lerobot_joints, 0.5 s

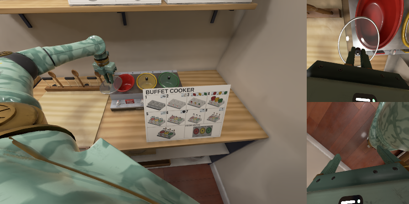R joints 29 29 -128 52 -117 20 -128, 83 -323 558, -25 0 -97, -1 100 0, 110. L joints 71 75 -75 81 116 -100 55, 431 536 1028, 0 0 -100, 31 -95 0, 17. Torso joints 429. Base. Head 30 50. Camera 103 39 1461, 56 32 -77, 50 -87 0
{"right_j1.pos": 28.5, "right_j2.pos": 28.9, "right_j3.pos": -128.0, "right_j4.pos": 52.4, "right_j5.pos": -117.4, "right_j6.pos": 20.2, "right_j7.pos": -128.3, "right_grip.pos": 100, "left_j1.pos": 71.5, "left_j2.pos": 74.7, "left_j3.pos": -75.3, "left_j4.pos": 81.0, "left_j5.pos": 116.0, "left_j6.pos": -99.8, "left_j7.pos": 54.6, "left_grip.pos": 15, "t1.pos": 428.6, "forward.pos": 0.0, "left.pos": 0.0, "turn_left.pos": 0.0, "pan.pos": 30.1, "tilt.pos": 50.0}

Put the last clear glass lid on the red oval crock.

{"right_j1.pos": 28.5, "right_j2.pos": 28.9, "right_j3.pos": -128.0, "right_j4.pos": 52.4, "right_j5.pos": -117.4, "right_j6.pos": 20.2, "right_j7.pos": -128.3, "right_grip.pos": 100, "left_j1.pos": 75.8, "left_j2.pos": 57.5, "left_j3.pos": -75.2, "left_j4.pos": 58.6, "left_j5.pos": 113.6, "left_j6.pos": -103.1, "left_j7.pos": 64.8, "left_grip.pos": 0, "t1.pos": 428.6, "forward.pos": 0.1, "left.pos": -0.2, "turn_left.pos": 0.0, "pan.pos": 30.0, "tilt.pos": 50.0}
